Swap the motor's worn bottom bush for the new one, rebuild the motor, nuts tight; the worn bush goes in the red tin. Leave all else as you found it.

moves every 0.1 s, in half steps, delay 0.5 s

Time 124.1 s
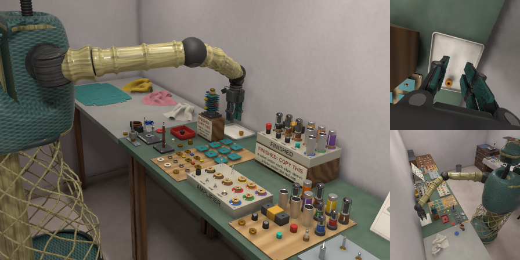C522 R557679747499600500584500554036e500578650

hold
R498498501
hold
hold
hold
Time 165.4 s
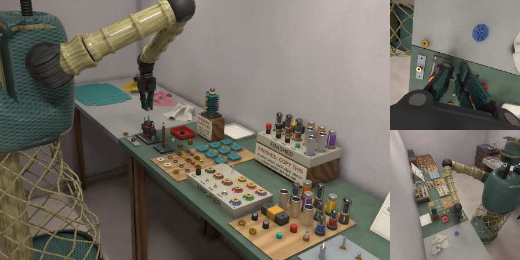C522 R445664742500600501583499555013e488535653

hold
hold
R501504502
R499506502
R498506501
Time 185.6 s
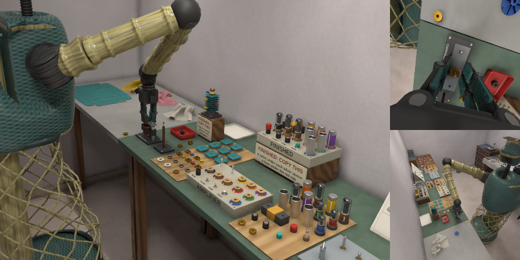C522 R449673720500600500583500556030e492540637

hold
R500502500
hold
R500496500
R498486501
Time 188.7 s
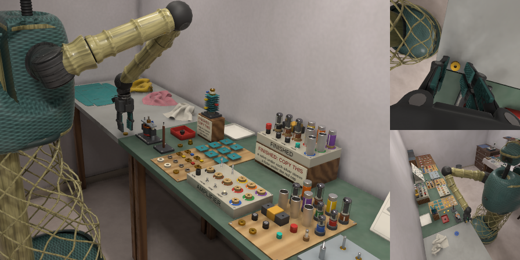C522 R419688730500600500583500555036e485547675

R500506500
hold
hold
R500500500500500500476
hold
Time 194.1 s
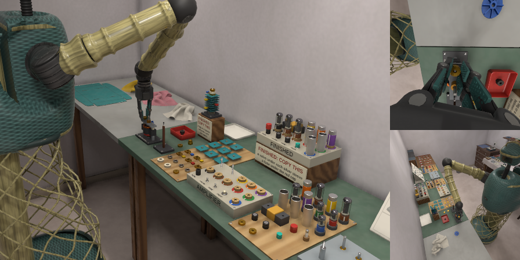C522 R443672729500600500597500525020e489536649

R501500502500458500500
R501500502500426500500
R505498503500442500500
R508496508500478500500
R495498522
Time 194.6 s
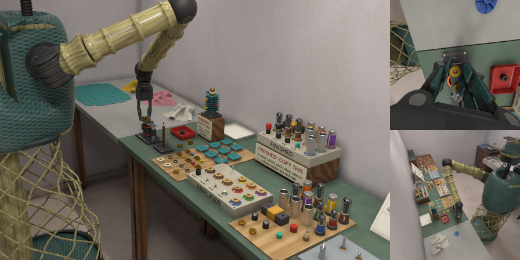C522 R443672729500600500598500518029e489536650

R480498536
R476500527
R480500503
R496500476502500499500
R514500459
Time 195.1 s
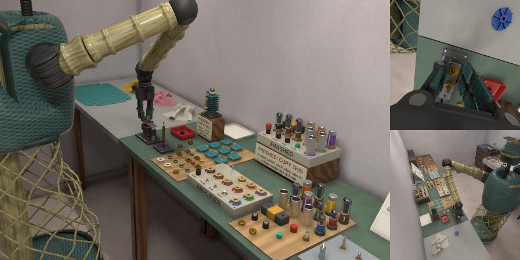C522 R444672729500600500583501555030e490538649

R522500451
R523500453
R522500474
R518500497
R504500524
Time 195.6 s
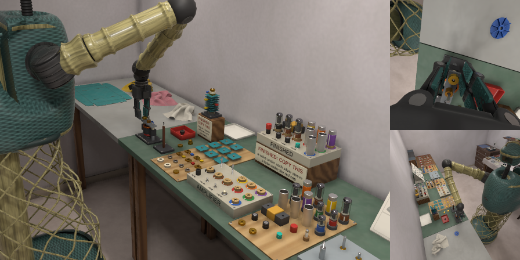C522 R440672732500600500583500555030e489537653

R483500539
R476500550
R476500550
R476500527
R480500503
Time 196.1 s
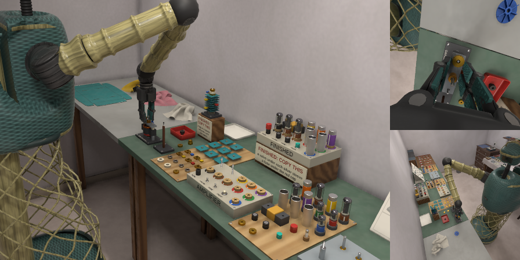C522 R447672724500600501583500555029e491537643

R494500477
R515498461
R522500451
R524500450
R524500473
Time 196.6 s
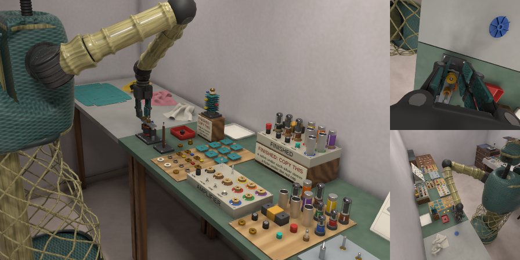C522 R441672733500600499584501555029e488538654

R518500499
R504500524
R485500539
R478500549
R476500550
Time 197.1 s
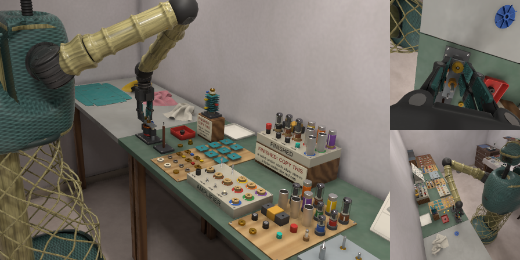C522 R445672725500600501583499555030e490537645

R476500529
R480498503
R496498476
R515500461
R522500451
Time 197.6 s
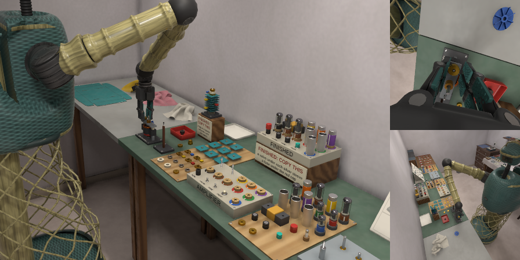C522 R443672730499600499583501555030e489538650

R522500451e512504443
R524500473
R522500496
R514500507
R506500507
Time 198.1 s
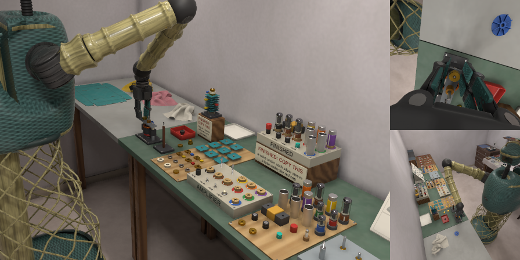C522 R442672730500600500583500555030e489537651

hold
hold
R494500524
R482500542
R474500550
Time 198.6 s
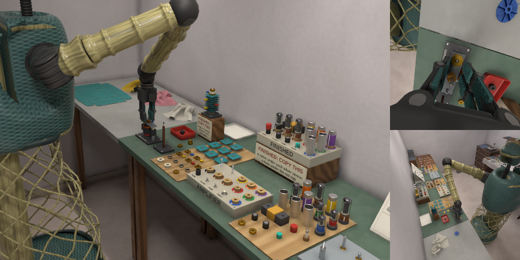C522 R447672724499600500583501555030e491538643

R475500548
R475500525
R481500499
R497500474
R517498461
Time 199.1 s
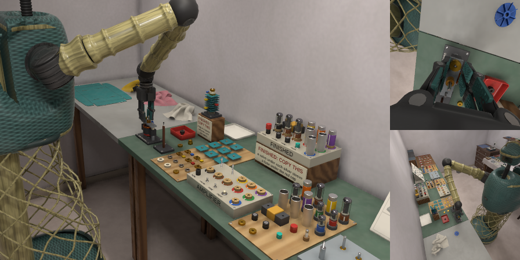C522 R445672728499600499583501555030e490538647

R522498451
R523498455
R523500476
R518500499
R503500526
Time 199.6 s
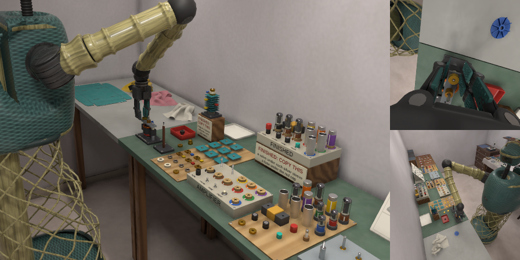C522 R440673732500600500583500555030e489537653

R482500542
R476500550
R475500546
R475500525
R481500499
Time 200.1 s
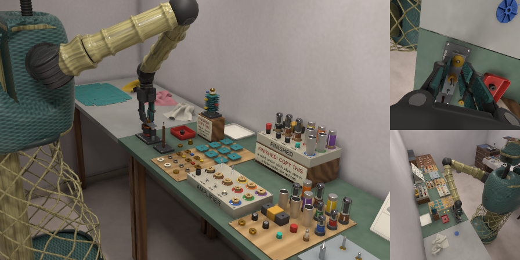C522 R447672724500600500584500555029e490537643

R497500474
R516500459
R522500451
R523500455
R523500476
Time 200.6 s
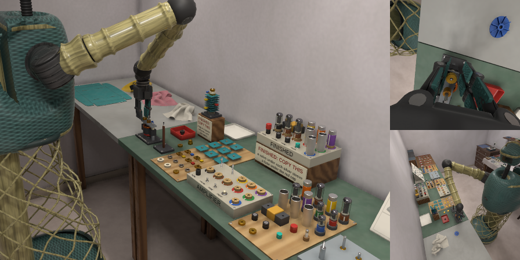C522 R440672733500600499584501555029e488538655

R517500502
R503500526
R483500539
R476500550
R475500548
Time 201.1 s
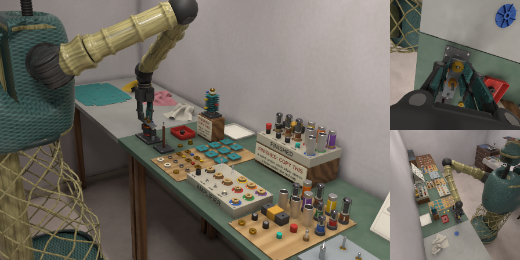C522 R445673725500600501583499555030e490537645

R475500525
R481498499
R497500474
R515500463
R515500471
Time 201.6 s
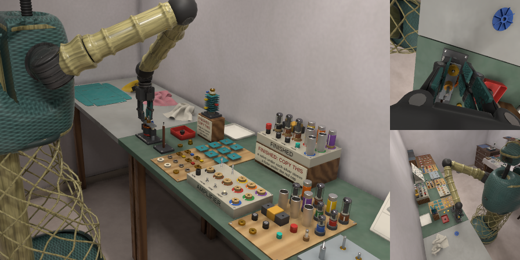C522 R443673730499600499583501555030e489538651

R512498491
R506500500
R503500503498494501500
R500500500500458500500
R500500500502426499500
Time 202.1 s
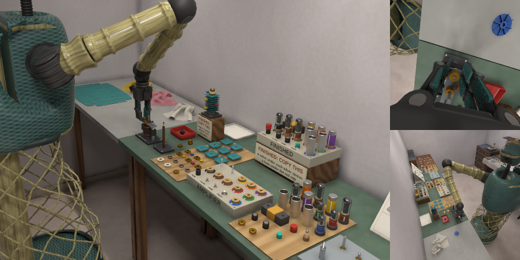C522 R441673730500600501583500555030e489537651

R500500500500442500500
R500498500500478500500
R498498501500496500500
hold
R500500500
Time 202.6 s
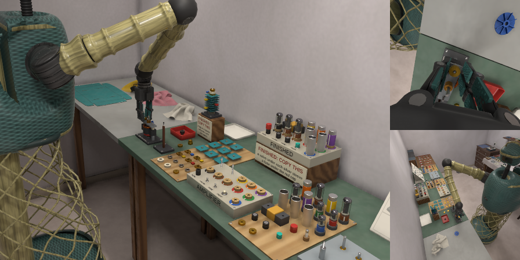C522 R443673729500600500575500566029e489537649

hold
R501500502500500500481
hold
hold
hold
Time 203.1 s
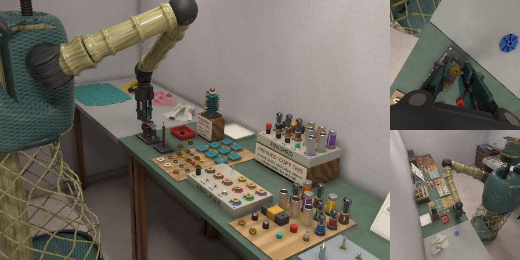C522 R443673729500600500555500583029e490538649

R500500500500502500500
R500500500500514500500
R500500500500528500500
R500500500500536500500
R500500500500536500500
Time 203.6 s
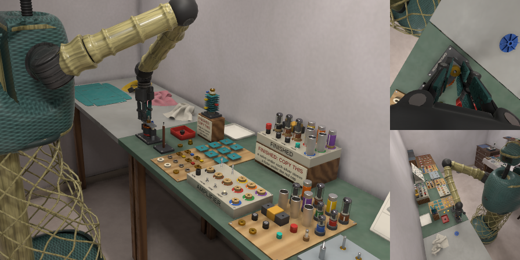C522 R443673729500600500555500583020e490538649

R500500500500528500500
R500500500499518498500
R500500500499514498500
R500500500500514500500
R500500500500514500500
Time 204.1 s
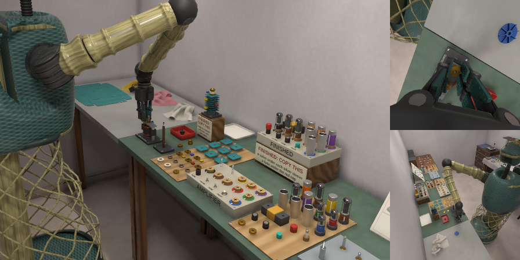C522 R443673729500600500571500571020e490538649

R500500500500514500500
R500500500500514500500
R500500500498516501500e502502499
R500500500498516501500
R500500500500514500500
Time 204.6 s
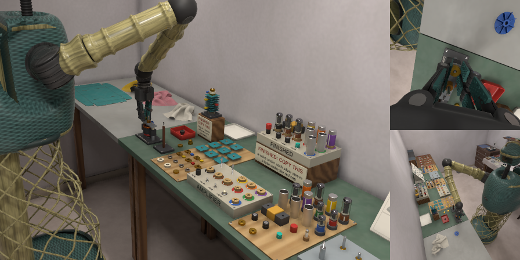C522 R443673729500600500580500560020e489537650

R500500500500514500500
R500500500500500500500
hold
hold
hold
